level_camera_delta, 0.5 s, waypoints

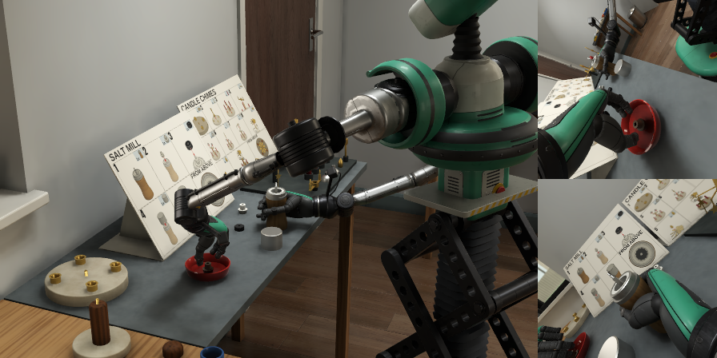R -17 834 1894, -81 10 -58, -59 -5 81, 0, tips 15 36 121, 20 58 123, 5 40 115, -12 51 120, -28 95 107. L -149 850 1656, -22 94 26, -63 6 -77, 38, tips 15 -20 124, 24 -73 125, 6 -74 126, -10 -40 66, -22 -39 59. Base. Camera 899, 0 37 93, 100 0 0

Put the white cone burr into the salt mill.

R500500500500500500500t500528488i501486496m500497498r501499499l501501499 L519458586493501494501t500500500i500500500m500500500r500500500l500500500 B500500500
